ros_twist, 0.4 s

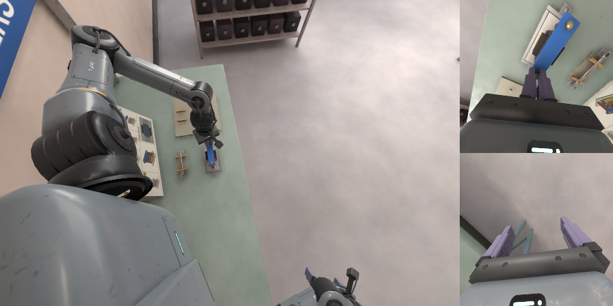R 398 -280 52, 18 15 -97, 68 -73 1, 94. L 259 392 96, 0 0 -100, -100 -2 0, 9. Base. Head 62 69. Camera 186 49 833, 17 32 -93, 88 -47 0

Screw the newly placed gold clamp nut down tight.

right_twist: {linear: {x: 0.000, y: 0.000, z: 0.000}, angular: {x: 0.00, y: 0.00, z: 0.00}}
right_gripper: {position: 0.094}
left_twist: {linear: {x: 0.000, y: 0.000, z: -0.001}, angular: {x: -0.01, y: 0.00, z: -0.73}}
left_gripper: {position: 0.007}
cmd_vel: {linear: {x: 0.000, y: 0.000}, angular: {z: 0.000}}
head: {pan: 0.00, tilt: 0.00}
